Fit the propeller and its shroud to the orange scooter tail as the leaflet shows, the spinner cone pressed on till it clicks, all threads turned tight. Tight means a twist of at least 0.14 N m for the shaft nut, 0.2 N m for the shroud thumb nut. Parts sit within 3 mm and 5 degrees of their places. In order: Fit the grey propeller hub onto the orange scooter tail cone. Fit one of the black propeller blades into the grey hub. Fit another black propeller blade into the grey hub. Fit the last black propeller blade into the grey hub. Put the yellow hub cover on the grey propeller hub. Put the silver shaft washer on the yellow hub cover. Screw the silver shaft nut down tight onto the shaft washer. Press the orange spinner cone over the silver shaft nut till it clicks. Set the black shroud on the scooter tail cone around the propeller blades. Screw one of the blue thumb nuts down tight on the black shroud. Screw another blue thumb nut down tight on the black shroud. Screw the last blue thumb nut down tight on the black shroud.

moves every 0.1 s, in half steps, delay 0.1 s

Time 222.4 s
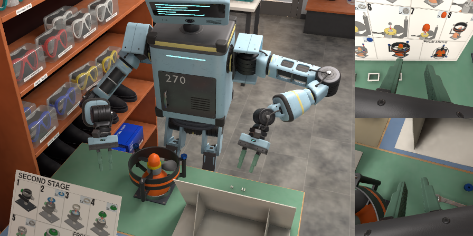C534 R431766561509581442401500484024e403751660 L564766559465575444415499553038e650704623

hold
hold
R482502500506512499500
R458508500514526496522
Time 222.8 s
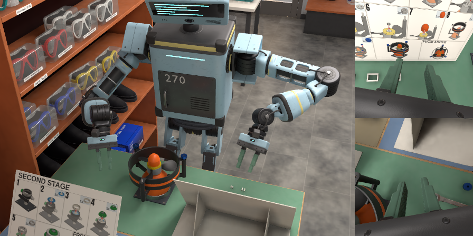C534 R430765562509581442401500485024e403751661 L564766559464575444415499553038e650704623

R429514500520540495500
R409522500524550497500
R401536499522550497500
R405558499518544500500
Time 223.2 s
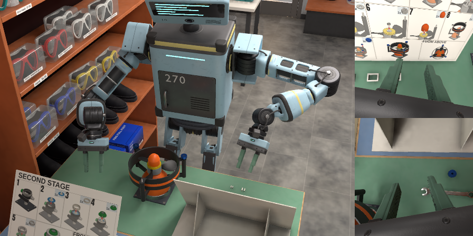C534 R416769562496588453401503513046e403748658 L564766559465575444415499553038e650704623

R419578499512532500500
R437588499506522501500
R453592498504514501500
R467586498
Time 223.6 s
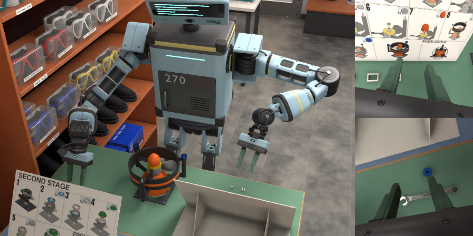C534 R398784561486593465408501538046e404748656 L564766559465575444415499553038e650704623

R480566499500502502500
R490544499
R496522499
hold
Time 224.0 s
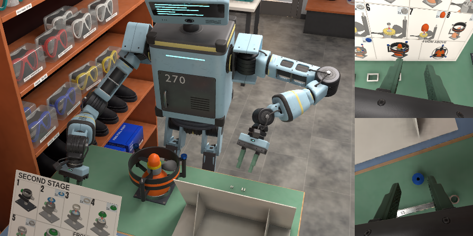C534 R393799561484593466409500542046e406750656 L564766559465575444415499553038e650704623

hold
R495512495
R491528491
R490538487
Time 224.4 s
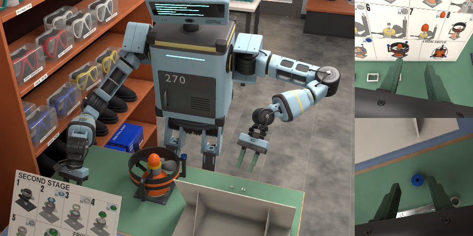C534 R392801561484593466409500541046e407750656 L564766559465575444415499553038e650704623

R490540487
R493536493
R497528496
R498516500
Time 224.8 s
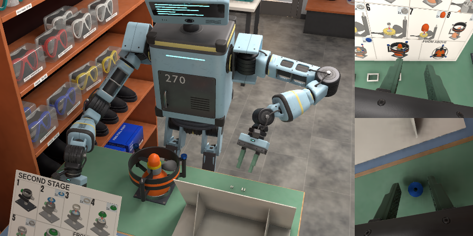C534 R390809558485593466409500541046e410750652 L564766559465575444415499553038e650704623

hold
hold
R500500500500502500460
R500500500500502500460
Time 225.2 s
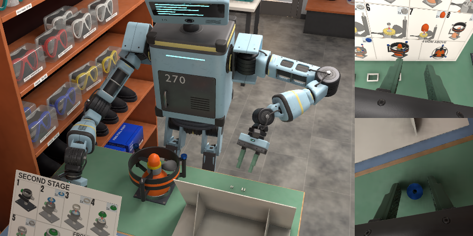C534 R390811558484593466409500541046e410750652 L564766559465575444415499553038e650704623

R502500500500500500460
hold
hold
hold
R500482500
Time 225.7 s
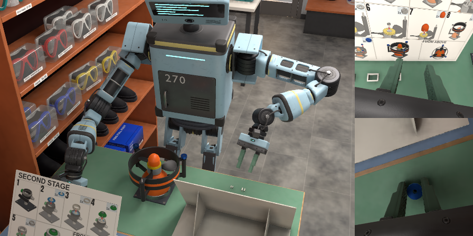C534 R390812558484593466409500542025e410750652 L564766559465575444415499553038e650704623

R504462499500498500500
R522440499500490500500
R543426502502482500500
R563420501504474499500
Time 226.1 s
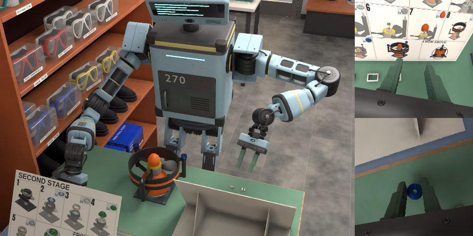C534 R392804558485593466408500539025e408749654 L564766559464575444415499553038e650704623

R575420502504468497500
R585424502502464498500
R591430502502464500500
R595436501502464500500
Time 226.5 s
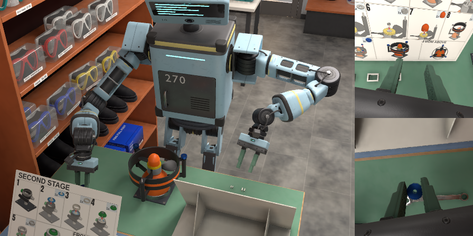C534 R408786559494593464401500517025e405747654 L564766559464575444415499553038e650704623

R599440503502464498500
R603446502500466498500e523496475
R607454501498470500500
R607460501498472500500
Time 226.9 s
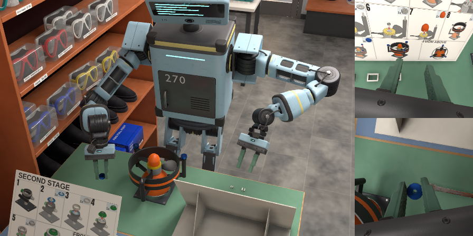C534 R429773559503593464400500490025e408745649 L564766559465575444415499553038e650704623

R607468501500476500500
R603478502500480498500
R593486501498486498500
R567494501498492500500
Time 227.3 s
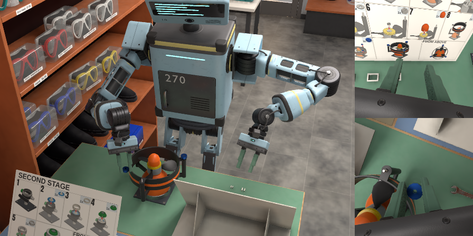C534 R453766560510593465404500472025e415744642 L564766559465575444415499553038e650703623

R543500502500494500500
R520500501
R506500499
hold
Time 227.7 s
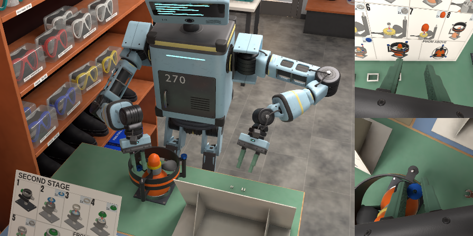C534 R464765560512593465405500468025e420744640 L564766559465575444415499553038e650703623

hold
R505504489
R507508477
R508508471e522498485
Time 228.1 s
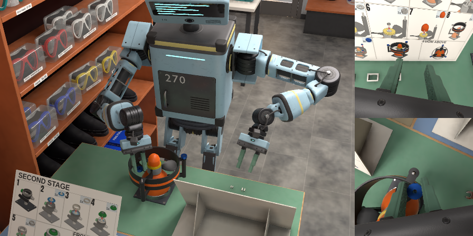C534 R464766558512593465405500468025e421744639 L564766559465575444415499553038e650703623

R508508471
R507510477
R506510485
R503512494
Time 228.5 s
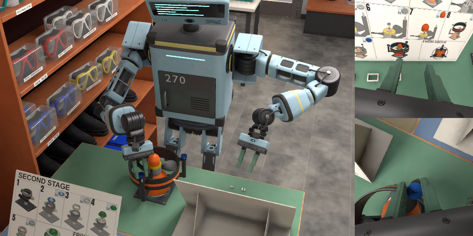C534 R466768553512593465405500468025e425743636 L564766559465575444415499553038e650704623

R502510498
R500510500
R500510500
R498512500
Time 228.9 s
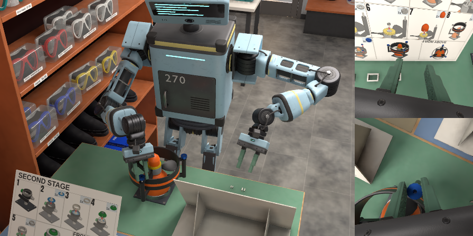C534 R466770552512593465405500468025e426743636 L564766559465575444415499553038e650704623

R500512500
hold
hold
hold
R500500500
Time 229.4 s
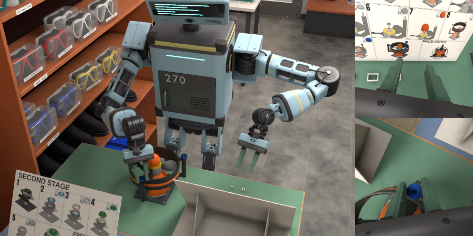C534 R466771552512593465405500468025e426744636 L564766559465575444415499553038e650704623

hold
hold
hold
R500500500500500500513
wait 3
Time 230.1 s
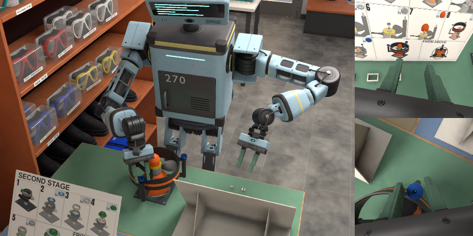C534 R466771552512593465405500468038e426744636 L564766559465575444415499553038e650704623

R500500500502500502500
R498502502511498505500
R499504504521488509500
R499504508532474516500
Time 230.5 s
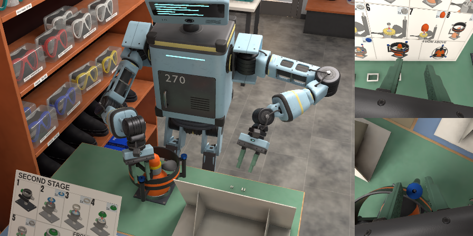C534 R466772553510595470406499466038e426743635 L564766559465575444415499553038e650704623

R497502508535456519500
R497500508527432519500
R499500506520416515500
R499500504512406511500
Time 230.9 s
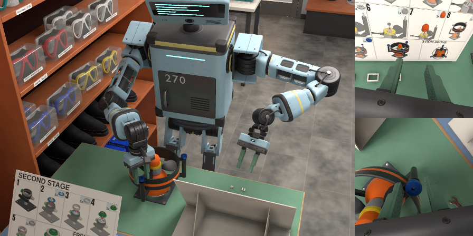C534 R465772554503600495428499430038e432732627 L564766559465575444415499553038e650704623

R498498502505402507500e505480491
R498500500503400504500
R502500500500400500500
R500500500500400500500
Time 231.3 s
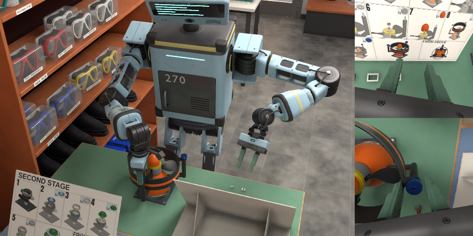C534 R465772555500600500495500400038e434726624 L564766559465575444415499553038e650704623

R500500500500398500500
R498498500500400500500
R498500500500400500500e494494501
R500500500498400500500
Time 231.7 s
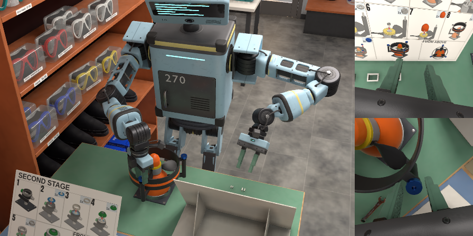C534 R465772555500600500566500425038e432723624 L564766559465575444415499553038e650704623

R502500500500402500500
R500498500500408500500
R500500500500420500500
R500502500500442500500
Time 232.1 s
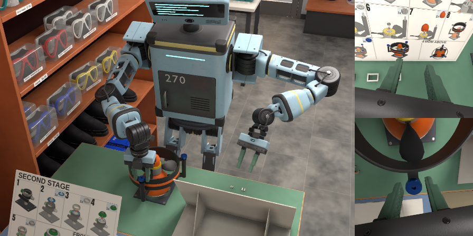C534 R465772555500600500599500487038e431721623 L564766559464575444415499553038e650704623

R500500498500466500500
R500500500500484500500
R500500500500496500462
hold
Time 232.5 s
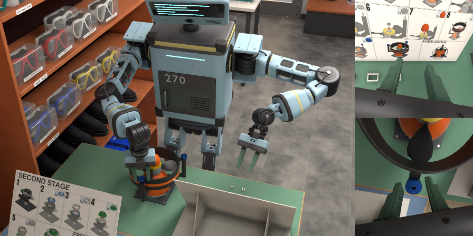C534 R465772555500600500599500510035e430720623 L564766559465575444415499553038e650704623

hold
hold
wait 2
R500500500500548500500
R500500500500596500500e506516503
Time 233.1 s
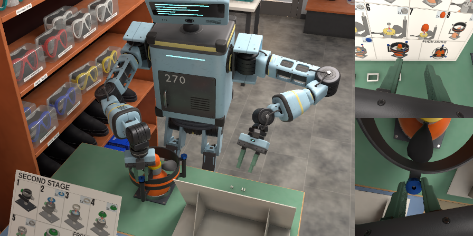C534 R465772555500600500600500505024e430720623 L564766559465575444415499553038e650704623

R500500500500610500500
R500500500500610500500
R500500500500612500500
R500500500500612500500
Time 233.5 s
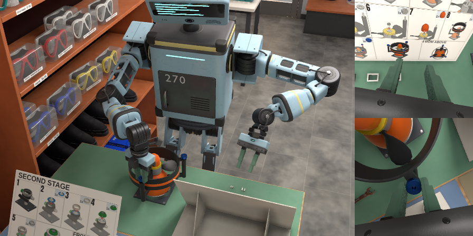C534 R465772555500600500571500429024e432723624 L564766559465575444415499553038e650704623

R500500500500612498500e508518503
R500500500500612498500
R500500500500612500500
R500500500500612498500
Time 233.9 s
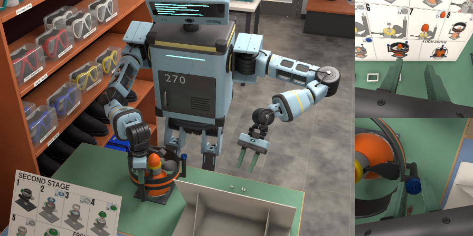C534 R465772555500600500493500400024e433726624 L564766559465575444415499553038e650703623

R500500500500612498500
R500500500500612500500e514518502
R500502500500612500500
R500502500500612498500
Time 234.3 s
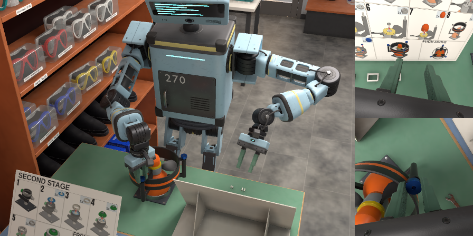C534 R465772555500600500420500440024e435729625 L564766559465575444415499553038e650703623

R500502500502612498500
R500502500502612498500e518516502
R500502500500612498500
R500502500500612498500
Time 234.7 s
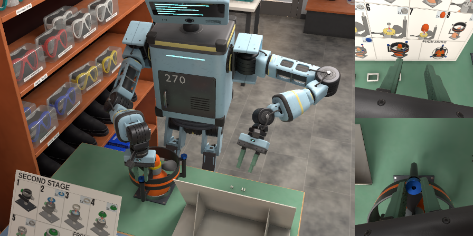C534 R465772555500600500402500521024e438732625 L564766559465575444415499553038e650703623

R500502500502612498500
R500502500502612498500e523516503
R500502500500612500500
R500502500500612500500
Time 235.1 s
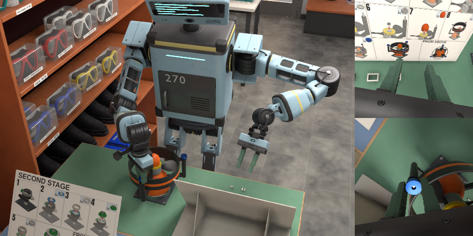C534 R465772555500600500452500588024e442735626 L564766559465575444415499553038e650704623

R500502500500612498500
R500502500500612498500e527514502
R500502500500612500500
R500502500500604500500
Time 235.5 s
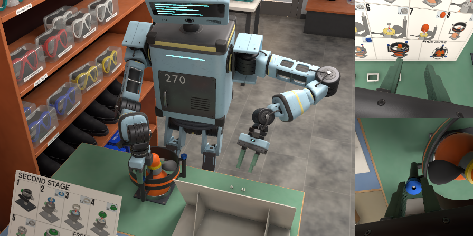C534 R465772555500600500535500594024e447738626 L564766559465575444415499553038e650704623

R500502500500564498500
hold
R500502500500502500500
hold
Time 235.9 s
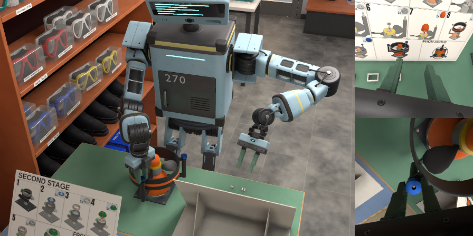C534 R465772555500600500568500573024e450739627 L564766559465575444415499553038e650703623

R500502500500498500510
R500502500500496500509
R500500500500484500500
R502498498500444500500e457480494
R502498498500404500500e426458490
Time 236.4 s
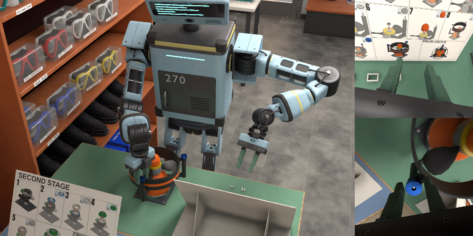C534 R465773555500600500565500576033e450739627 L564766559465575444415499553038e650704623

R496500501500388500500e426448490
R496500503500386500500
R498500502500384500500
R502500500500384500500
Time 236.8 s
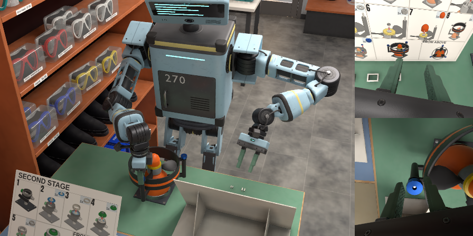C534 R465772555499600500492500600033e437730625 L563766559465575444415499553038e650703623

R502498500500386500500
R498500500500386500500
R498500500500386500500
R500500500500384500500
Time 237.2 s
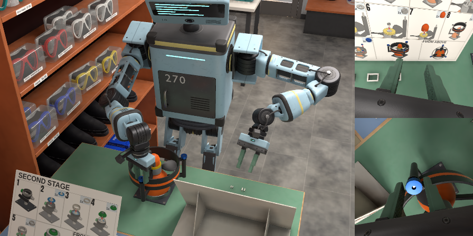C534 R465773555500600500418500557033e434727624 L564766559464575444415499553038e650704623

R502500500500384500500
R500500500500386500500
R500500500500386500500
R500500500500384500500
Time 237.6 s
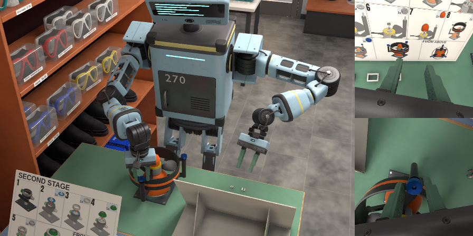C534 R465772555500600500404500473033e432723624 L564766559465575444415499553038e650704623

R500498500500384500500
R500500500500386500500
R500500500500386500500
R500500500500386500500
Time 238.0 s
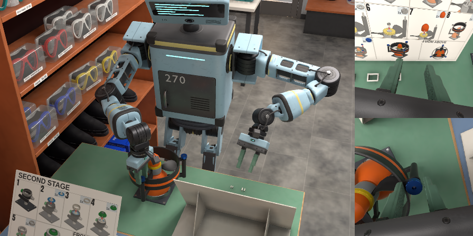C534 R465772555500600500460500408033e431720623 L564766559465575444415499553038e650704623

R498500500500386500500
R498500500500384500500e496498501
R500500500500384500500
R502502500500386500500
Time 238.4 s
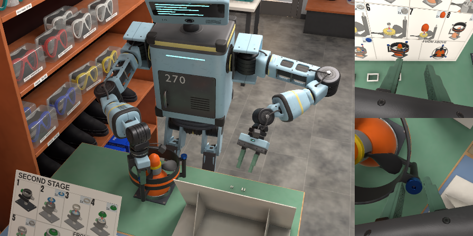C534 R465772555500600500545500411033e430718623 L564766559465575444415499553038e650704623

R500498498498386500500
R500500500500394500467
R500500500500436500500
R500500500500490500500
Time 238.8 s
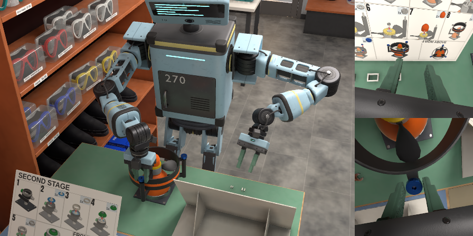C534 R465772554500600500597500474025e429716623 L564766559465575444415499553038e650704623

R500500500500550500500
R500500500500594500500
R500500500500610500500
R500500500500612500500
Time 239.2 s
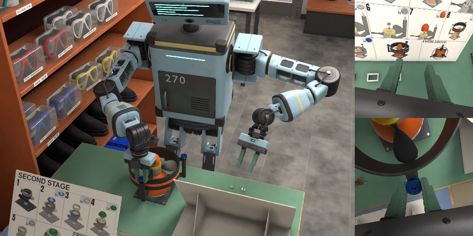C534 R465773555500600500585500448024e429716623 L564766559465575444415499553038e650704623

R500500500500612498500e505514503
R500500500500612498500
R500500500502614498500
R500500500500614498500
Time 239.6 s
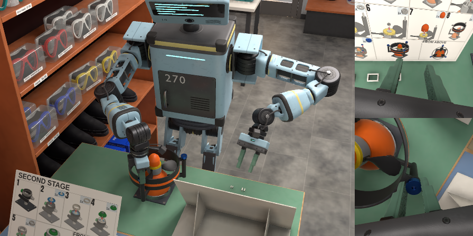C534 R465773555500600500517500401024e430719623 L564766559464575444415499553038e650703623

R500500500500612500500
R500500500502612500500
R500500500500612498500e506518501
R500500500500612498500
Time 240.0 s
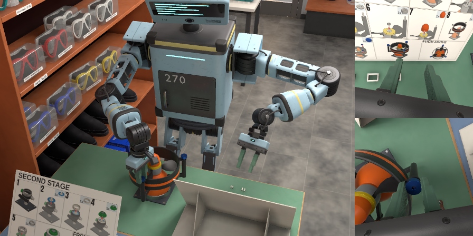C534 R465773555500600500436500423024e431721623 L564766559465575444415499553038e650703623

R500500500500612500500
R500500500500614498500
R500500500500614498500
R500500500502612498500
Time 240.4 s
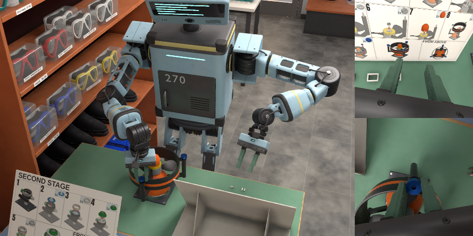C534 R465773555500600500400500498024e432724624 L564766559464575444415499553038e650703623

R500500500502612498500
R500500500500614498500e510518503
R500500500500612500500
R500500500500612498500
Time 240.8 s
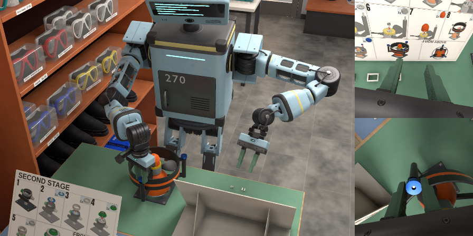C534 R465773555500600500434500575024e434727624 L564766559465575444415499553038e650703623

R500500500500614498500
R500500500500614500500
R500500500500612500500
R500500500500608498500e517520504
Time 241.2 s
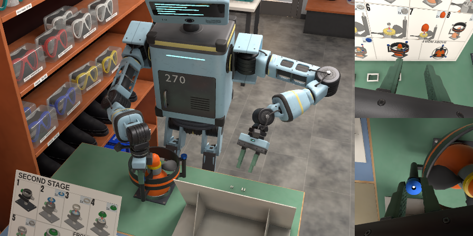C534 R465773555500600500514500599024e436730625 L564766559465575444415499553038e650703623

R500500500500590498500
R500500500500570500500
R500500500500562500500
R500500500500552498500e523518503
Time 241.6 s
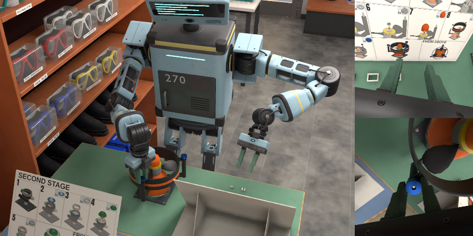C534 R465773555500600500574500567024e439733625 L564766559465575444415499553038e650703623

R500500500500528500500
hold
hold
R500500500500496500510
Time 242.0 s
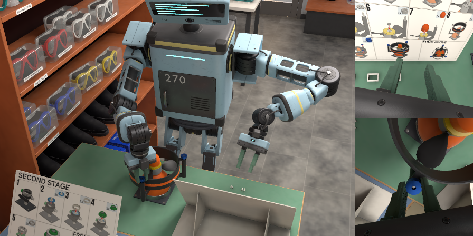C534 R465773555500600500588500547024e442735626 L564766559465575444415499553038e650703623

R500500500500484500509
R500500500500444500500
R500500500500406500500e473480496
R500500500500388500500
